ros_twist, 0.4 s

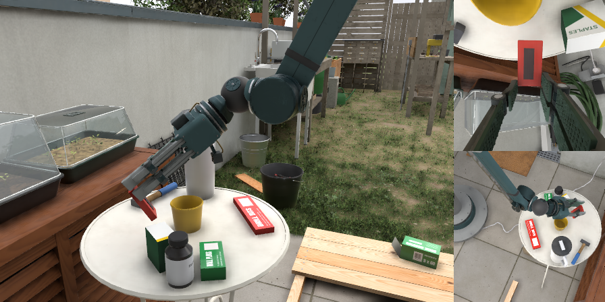R 103 -1009 810, 50 -62 -61, 80 61 4, 47. Camera 711 -543 1118, -88 -36 -31, -38 93 0

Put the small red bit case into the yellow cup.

twist: {linear: {x: -0.158, y: 0.114, z: 0.068}, angular: {x: -0.38, y: -0.39, z: 0.09}}
gripper: {position: 0.042}
